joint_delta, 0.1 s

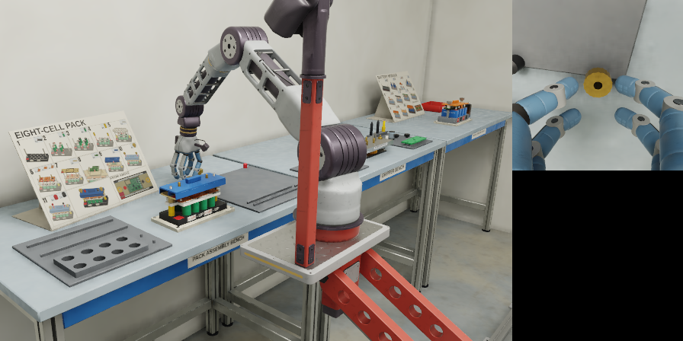R joints 11 52 79 3 45 -112, 945 -120 897, 9 2 -100, -17 98 0, 35, tips 18 -26 146, 18 25 147, -18 26 146, -18 -26 146. Torso joints 450. Base. Camera -374 989 1430, 64 -72 -29, -74 -67 1

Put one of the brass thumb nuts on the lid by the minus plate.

R500502500500498500484t500510500i500490500m500490500r500510500
